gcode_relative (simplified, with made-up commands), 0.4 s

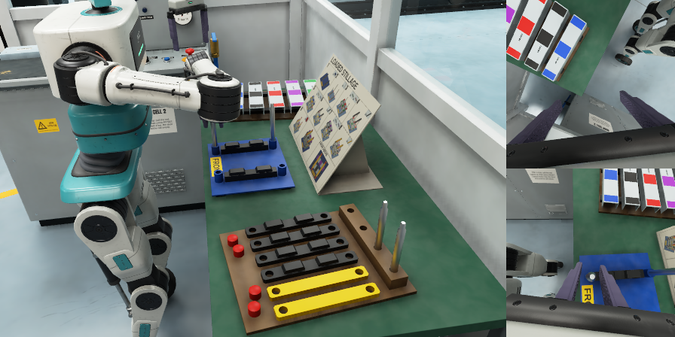R 320 67 940, 8 45 -89, 99 -17 0, 38. L 260 501 1072, 0 0 -100, -81 -59 0, 128. Base. Camera 336 -1135 1539, 7 84 -55, 99 -11 -4

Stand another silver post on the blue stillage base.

T1 G91 G1 X-0.2 Y0.3 Z28.7
